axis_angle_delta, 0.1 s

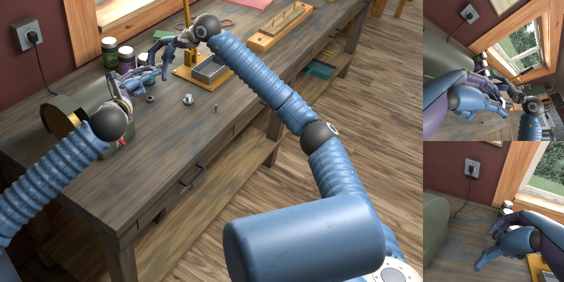R 978 -121 172, -6 45 -89, 97 25 6, 58, tips 15 6 144, 24 78 142, 6 79 142, -9 31 70. L 774 -33 319, 32 -94 10, -89 -26 38, 20, tips 14 -27 145, 24 -63 142, 6 -61 142, -10 -36 58. Camera -115 274 964, 63 -36 -69, -44 -90 6

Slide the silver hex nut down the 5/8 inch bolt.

right position: 3.0 0.1 -4.1; rotation: -0.98 -0.15 -0.16 9.6; gripper: 5.8; thumb: 0.0 0.0 0.0; index: 0.0 0.1 0.0; middle: 0.0 0.0 0.0; ring: 0.0 0.1 -0.1
left position: 0.0 0.0 0.0; gripper: 0.5; thumb: 0.4 -2.8 -0.4; index: -0.2 1.6 -0.5; middle: -0.1 1.4 -0.7; ring: 0.0 0.0 -0.1
